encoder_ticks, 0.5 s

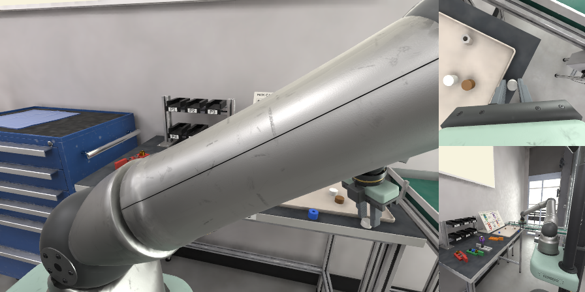R joints 95 55 66 105 -76 52 -118, 402 -452 26, 16 -27 -95, -86 -52 0, 25. Torso joints 483. Base. Camera -149 -199 385, 91 22 -35, 24 -97 1
3131,2670,2794,3237,1186,2640,707,25,483,0,0,2048

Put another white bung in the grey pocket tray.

3142,2659,2820,3236,1203,2661,696,0,481,0,0,2048
